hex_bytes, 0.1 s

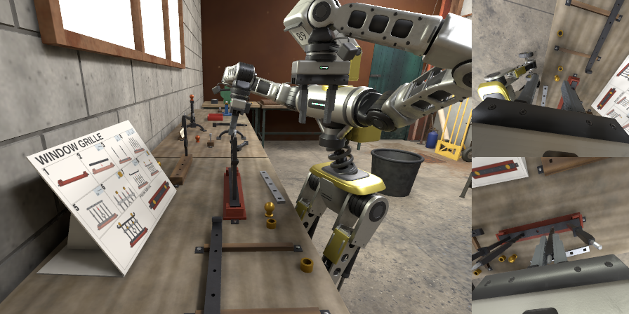R -14 190 913, -20 98 0, -3 0 100, 12. L 180 87 578, 0 100 -1, -100 0 -4, 46. Base. Camera 408, 0 30 95, 100 -1 0

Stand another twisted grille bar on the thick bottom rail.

7F780082F800800800FFF800800800800800800951800800800
